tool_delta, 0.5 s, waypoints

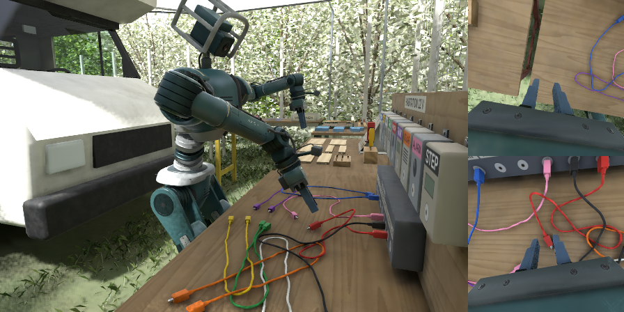R 210 296 836, 50 87 -6, -15 1 -99, 28. L 317 136 1471, 19 98 -7, -35 0 -94, 28. Base. Camera 368, 0 18 98, 100 2 0

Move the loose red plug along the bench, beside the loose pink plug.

R476503548512500479500 B500500500
